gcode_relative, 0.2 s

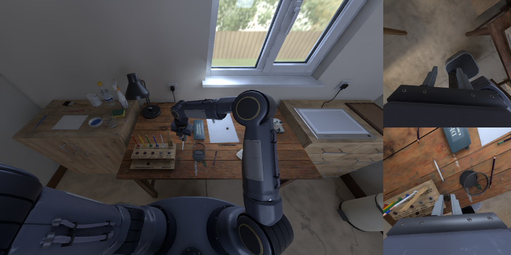R 478 51 169, 0 0 -100, -33 -95 0, 17. L 30 471 283, 0 0 -100, 76 -64 0, 47. Base. Head 0 50. Camera 49 1 779, 64 0 -77, 0 -100 0

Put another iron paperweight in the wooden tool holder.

T1 G91 G1 X-21.4 Y42.2 Z18.2 A-0.3 B0.1 C2.2 S0.2
